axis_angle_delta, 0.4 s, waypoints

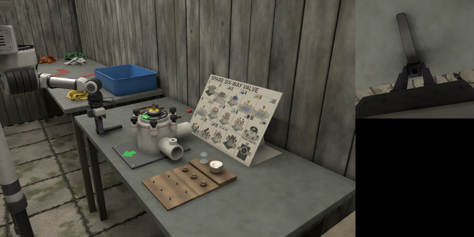R 552 132 785, -1 0 -100, -12 -99 0, 31. Base. Camera 65 -1056 1310, 60 71 -37, 76 -65 -3

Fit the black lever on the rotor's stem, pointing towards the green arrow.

position: 1.6 -5.4 7.1; rotation: 0.00 0.00 1.00 32.6; gripper: 2.0
base: 0.0 0.0 0.0
